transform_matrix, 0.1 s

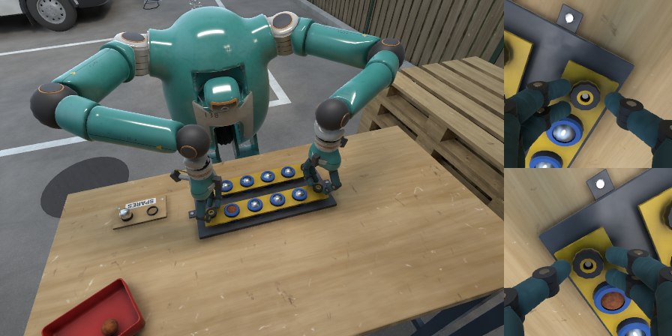R 462 -105 911, 0 0 -100, -90 44 0, 31, tips 0 -25 145, 12 24 147, -12 24 146. L 462 206 913, 0 0 -100, 92 40 0, 30, tips 0 24 145, 12 -24 146, -12 -23 146. Base. Camera 924 -73 1493, -70 14 -70, 24 97 -5
right matrix: -0.444 -0.896 0.000 0.462 -0.896 0.444 -0.004 -0.105 0.004 -0.001 -1.000 0.911; gripper: 0.031; thumb: 0.000 -0.025 0.145; index: 0.012 0.024 0.147; middle: -0.012 0.024 0.146
left matrix: -0.402 0.916 -0.001 0.462 0.916 0.402 0.003 0.206 0.003 0.000 -1.000 0.913; gripper: 0.030; thumb: 0.000 0.024 0.145; index: 0.012 -0.024 0.146; middle: -0.012 -0.023 0.146
base: 0.000 0.000 0.000

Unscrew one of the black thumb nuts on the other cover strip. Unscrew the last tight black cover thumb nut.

right matrix: -0.833 -0.554 -0.002 0.462 -0.554 0.833 -0.003 -0.106 0.003 -0.001 -1.000 0.912; thumb: 0.000 -0.024 0.145; index: 0.012 0.023 0.146
left matrix: 0.109 0.994 0.000 0.462 0.994 -0.109 0.003 0.205 0.003 0.000 -1.000 0.913; gripper: 0.031; index: 0.012 -0.023 0.147; middle: -0.012 -0.024 0.146
